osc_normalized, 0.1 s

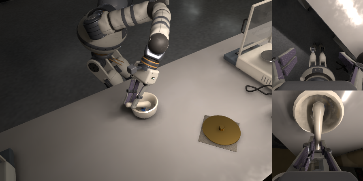R 312 -538 99, -33 -51 -79, 84 -54 -1, 17. L 344 -1 266, 0 0 -100, 0 -100 0, 120. Camera 546 -1013 659, -29 66 -69, 95 31 -11

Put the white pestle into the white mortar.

[0.000, -0.001, -0.009, 0.000, 0.000, 0.000, 1.00, 0.000, 0.000, 0.000, 0.000, 0.000, 0.000, -1.00]
